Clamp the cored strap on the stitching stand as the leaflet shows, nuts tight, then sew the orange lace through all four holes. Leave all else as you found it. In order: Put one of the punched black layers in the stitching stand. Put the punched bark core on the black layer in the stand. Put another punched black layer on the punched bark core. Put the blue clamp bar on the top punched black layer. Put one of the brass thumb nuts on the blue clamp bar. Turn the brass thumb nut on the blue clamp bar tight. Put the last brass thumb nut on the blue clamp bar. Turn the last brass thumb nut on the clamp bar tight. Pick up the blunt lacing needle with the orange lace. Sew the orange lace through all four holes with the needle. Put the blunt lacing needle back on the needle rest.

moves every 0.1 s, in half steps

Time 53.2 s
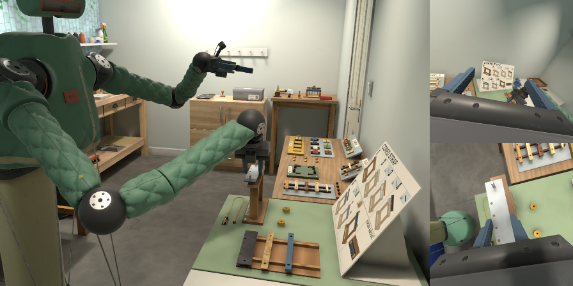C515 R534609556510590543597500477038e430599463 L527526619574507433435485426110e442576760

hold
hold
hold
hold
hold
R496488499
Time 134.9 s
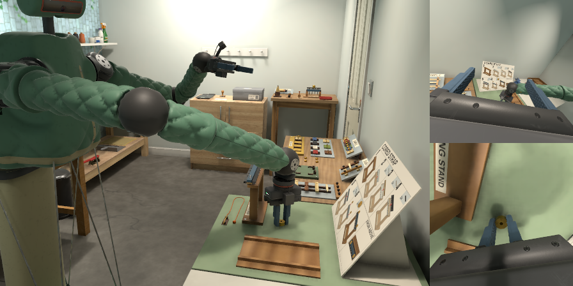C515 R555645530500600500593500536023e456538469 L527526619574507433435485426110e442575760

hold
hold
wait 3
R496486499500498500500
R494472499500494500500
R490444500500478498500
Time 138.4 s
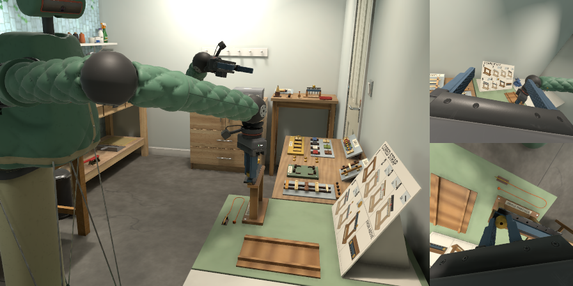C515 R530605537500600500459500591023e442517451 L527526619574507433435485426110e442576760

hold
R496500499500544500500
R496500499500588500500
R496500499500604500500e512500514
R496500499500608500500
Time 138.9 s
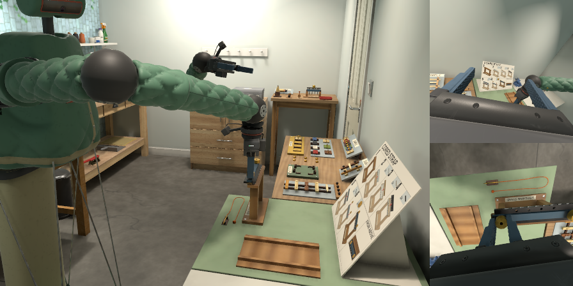C515 R530605537500600500518500598023e442516451 L527526619574507433435485426110e442576760

R496500499500608500500e513496516
R496500499500608500500
R496500499500608500500
R496500499500604500500e512500514
R496500499500606500500
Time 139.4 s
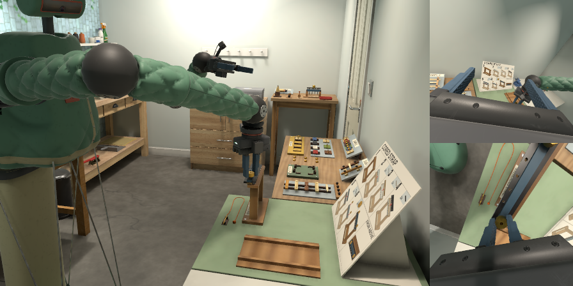C515 R530605538500600500592500538023e442513452 L527526619574507433435485426110e442576760

R496500499500604500500e510494514
R496500499500608500500
R496500499500606500500
R496500499500606500500e510494514
R496500499500604500500
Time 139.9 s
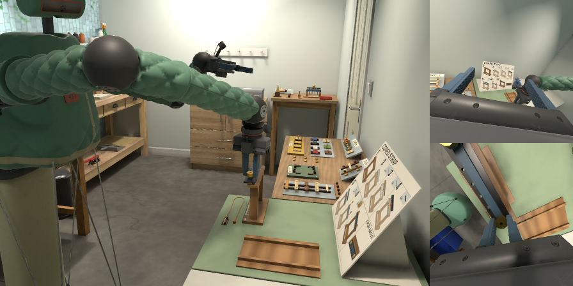C515 R530605538500600500588500452023e443509454 L527526619574507433435485426110e442576760

R496500499500606500500
R496500499500608500500e512494516
R496500499500604500500
R496500499500604500500
R496500499500608500500
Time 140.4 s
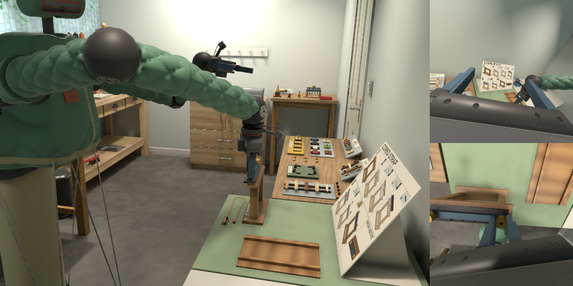C515 R530605537500600500498500400023e443505455 L527526619574507433435485426110e442576760

R496500499500606500500e513488520
R496500499500606500500
R496500499498606500500
R496500499500606500500
R496500499500604500500e513490520
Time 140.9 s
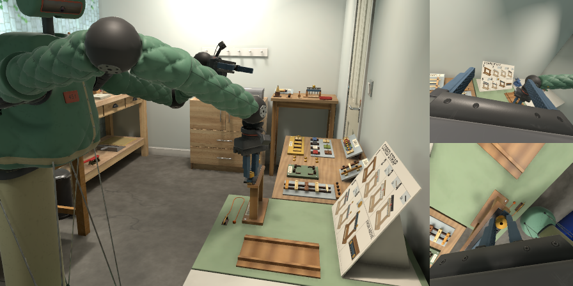C515 R530605537500600500421500439023e443500458 L527526619574507433435485426110e442576760

R496500499500606500500
R496500499500606500500
R496500499500604500500e514488525
R496500499500600500511
R496500499500562500500
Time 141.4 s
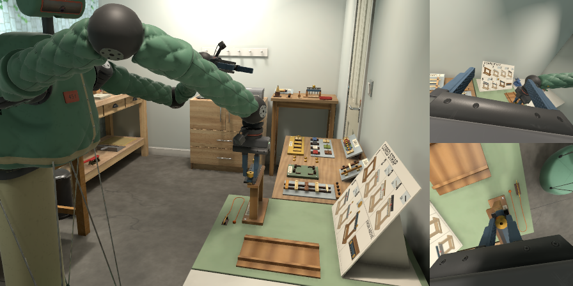C515 R529606537500600500407500536032e444493462 L527526619574507433435485426110e442576760

hold
hold
R498494498500500500500
hold
hold
hold
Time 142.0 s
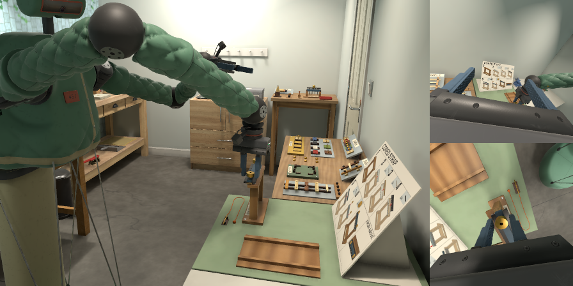C515 R530606537500600500408500540034e444492462 L527526619574507433435485426110e442576760

R498498500500454500500
R498500500500408500500e509534495
R496500497500390500500
R496498497500388500500
R496498497500388500500e509538495
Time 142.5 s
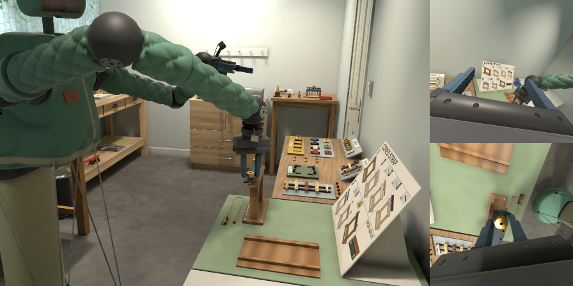C515 R530606538500600500406500466034e444498459 L527526619574507433435485426110e442576760

R498498500500390500500
R498498500500390500500e508530499
R496496497500388500500
R496496497500388500500
R496498499502388500500e508532499
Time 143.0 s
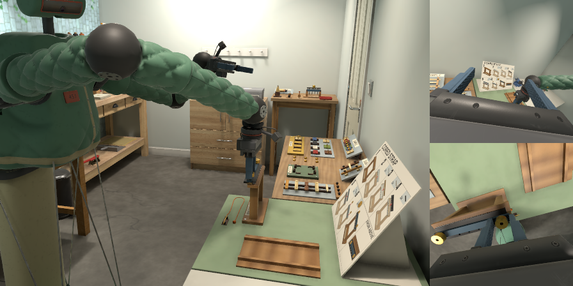C515 R530606538500600499471499404034e443504456 L527526619574507433435484426110e442576760

R498498498502390500500
R498498500500390500500
R496498499500390500500e510526504
R496496499500388500500
R498496498500392500500
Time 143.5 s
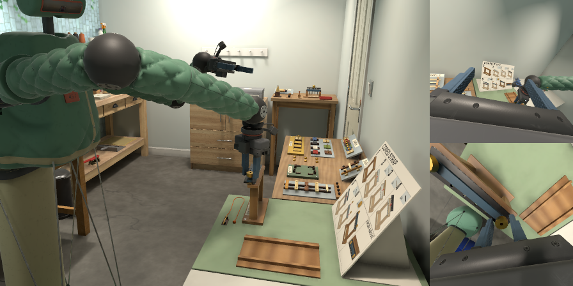C515 R530606538500600500575500434034e443509454 L527526619574507433435485426110e442575760

R496500497500390500500e508526503
R498498498502388500500
R498496498500390500500e509522506
R496496497500390500500
R496498499500388500500e511520508
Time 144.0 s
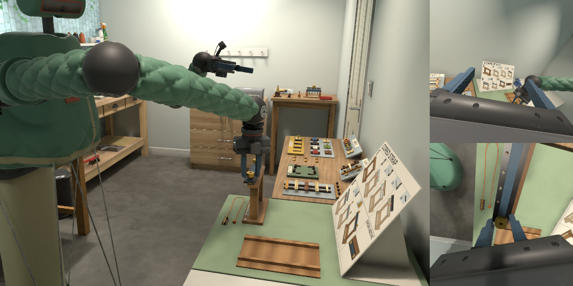C515 R530606537500600499595500530034e443513452 L527526619574507433435485426110e442575760

R496500499500388500500
R498496500500388500500
R498496500500390500500e509518508
R498498498500390500500
R496498499500388500500
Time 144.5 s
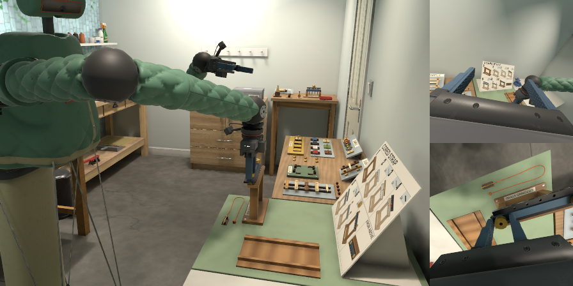C515 R530606538500600500521500598034e442516451 L527526619574507433435485426110e442576760

R496498499500390500500e509518508
R498496500500392500466
R498496498500424500500
R496498497500468500500
hold
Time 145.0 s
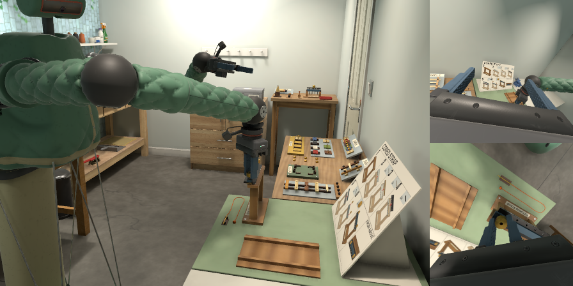C515 R530606538500600500448501586023e442518451 L527526619574507433435485426110e442576760

hold
hold
R496498499500544500500e510500512
R496498499500590500500
R496498499500610500500
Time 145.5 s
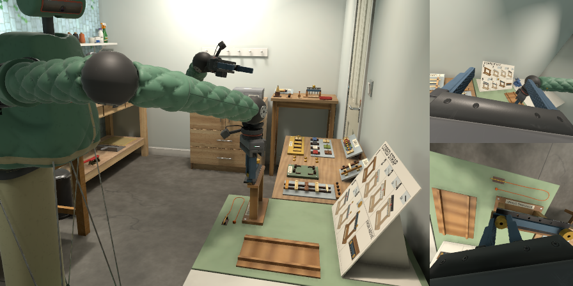C515 R530606537500600499488501599023e442517451 L527526619574507433435485426110e442575760

R496498499502610500500e510500512
R496498499502608500500
R496498499500608500500
R496498499500610500500e512500514
R496498499500608500500
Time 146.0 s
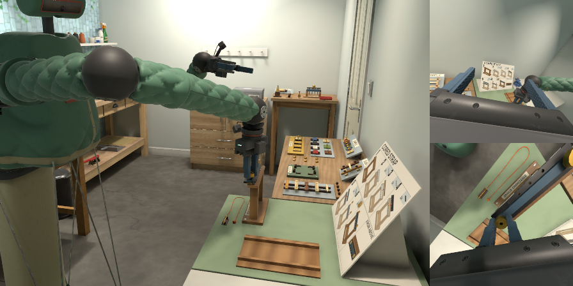C515 R530606537500600500578500563023e442514452 L527526619574507433435485426110e442575760

R496498499500608500500e510494514
R496498499500608498500
R498498500500608498500
R498498500500610500500e510494514
R498498500500610500500
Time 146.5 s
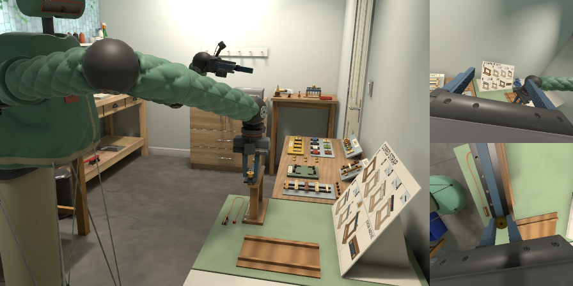C515 R530606537500600500594500467023e443511453 L527526619574507433435485426110e442576760

R498498500500608498500
R498498500500608498500
R498496500500606500500e512492516
R498496500500610500500
R498496500498608500500
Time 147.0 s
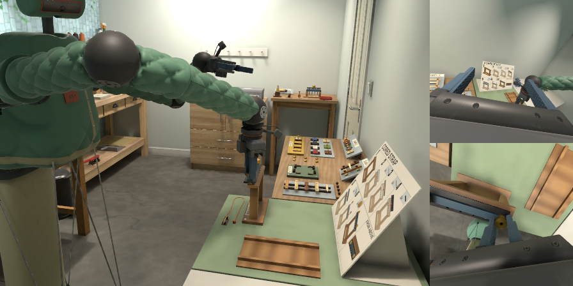C515 R529606537500600500522500403023e443507455 L527526619574507433435485426110e442576760

R498496500498608500500e511488518
R498496500500608500500
R498496500498608500500
R498496498498610500500e513488520
R498496498500610500500
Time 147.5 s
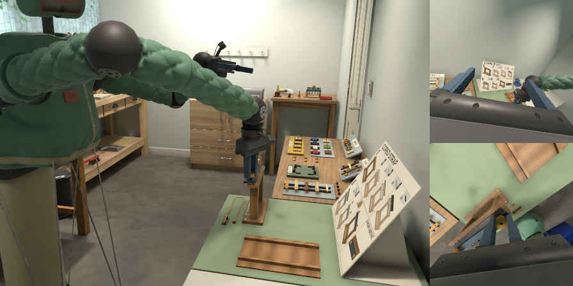C515 R529606538500600500429500430023e444502457 L527526619574507433435485426110e442576760

R498496498500606500500
R498496498498606500500e512482524
R498496498498610500500
R498496500500610500500
R498496498500600500511
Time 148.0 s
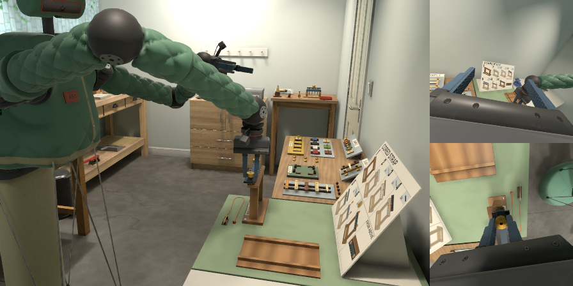C515 R530606538500600500402500522023e444496460 L527526619574507433435485426110e442576760

R496496497500564500500
R496496497500522500500
hold
hold
R498498500500500500500
hold
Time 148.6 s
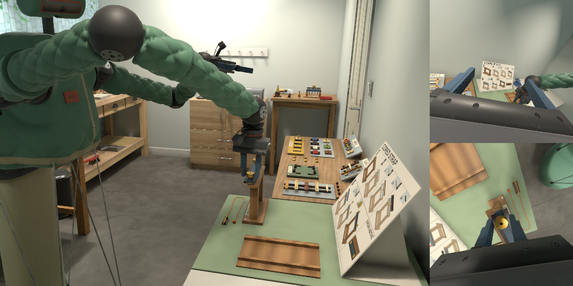C515 R530606538500600500408500540034e444494461 L527526619574507433435485426110e442576760

hold
R496496497
hold
hold
hold
R496498497
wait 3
R498498498500454500500e511518506
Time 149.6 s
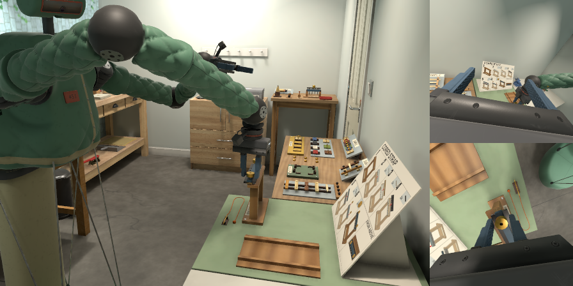C515 R530606537500600500406500535034e444494461 L527526619574507433435485426110e442576760

R498498498500408500500
R496498499500392500500
R496498499500390500500
R496498497500388498500e507534495
R496498499500388500500
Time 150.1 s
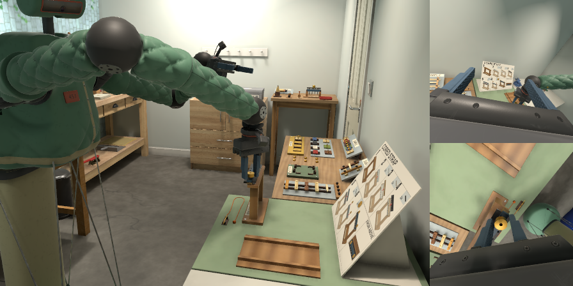C515 R529606537500600500421500439034e444500458 L527526618574507433435485426110e442576760

R498496500500392500500
R498496498500390500500e508532499
R496498497502390500500
R496498499500388500500
R498498498500388500500e508526501
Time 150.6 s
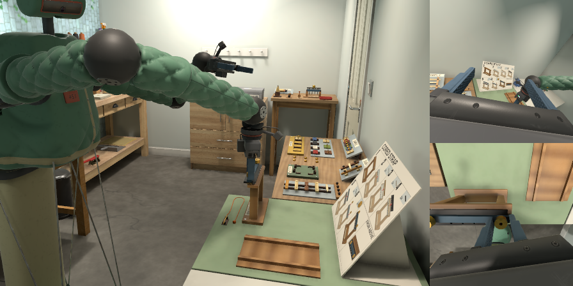C515 R529606537500600499512499401034e443506455 L527526619574507433435485426110e442576760

R498498500500388500500
R498496500500390500500
R496496499500390500500e510528504
R496498497502388500500
R496498497502388500500e508522503
